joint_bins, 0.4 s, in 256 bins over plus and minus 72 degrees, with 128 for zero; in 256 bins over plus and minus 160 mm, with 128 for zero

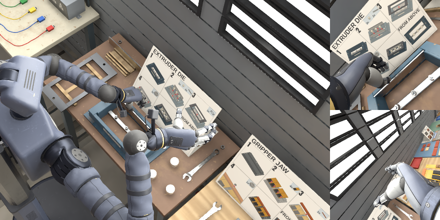R joints 41 89 16 128 68 -91 120, 429 -394 1479, 86 32 -39, 36 -93 3, 96, tips 15 -12 123, 21 106 124, 4 106 125, -13 107 122, -28 104 102. L joints 46 17 -72 108 12 -86 64, 498 -15 962, 9 -2 -100, -98 20 -10, 23, tips 15 -28 124, 21 -66 126, 4 -65 126, -12 -66 122, -28 -68 109. Torso joints 801. Base. Camera -118 -780 2677, 36 34 -87, 76 -65 6

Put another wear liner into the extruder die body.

129 125 129 128 127 126 126 255 128 128 128 128 128 128 128 128 128 128 128 128 128 128 128 129 154 136 134 144 142 119 63 128 128 128 128 128 128 128 128 128 128 128 128 128 128 128 128 128 128 128
